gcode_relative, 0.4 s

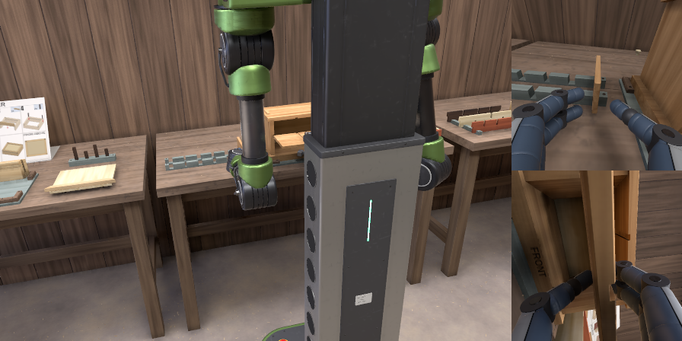R 524 -98 919, 99 -1 11, -11 0 99, 5, tips 0 -11 143, 12 11 145, -12 11 145. L 608 148 868, 97 0 -24, 0 -100 0, 31, tips 0 25 145, 12 -23 147, -12 -24 146. Base. Camera -927 416 1489, 89 -18 -41, -22 -97 -5

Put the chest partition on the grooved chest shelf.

T1 G91 G1 X5.5 Y0.1 Z0.0 A0.0 B0.0 C0.0 S0.0
T2 G91 G1 X0.0 Y0.0 Z0.0 A0.0 B0.0 C0.0 S31.3
